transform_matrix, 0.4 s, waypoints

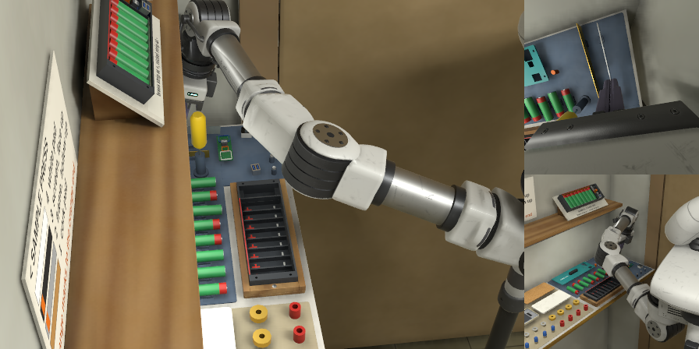R 670 -529 59, 27 -5 -96, -23 -97 -1, 0. Camera 899 635 1021, -23 -69 -68, -95 32 0
matrix: 0.934 -0.227 0.275 0.670 -0.222 -0.974 -0.050 -0.529 0.279 -0.014 -0.960 0.059; gripper: 0.000

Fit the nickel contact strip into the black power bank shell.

matrix: 0.848 -0.479 0.229 0.626 -0.474 -0.877 -0.078 -0.487 0.238 -0.042 -0.970 0.081
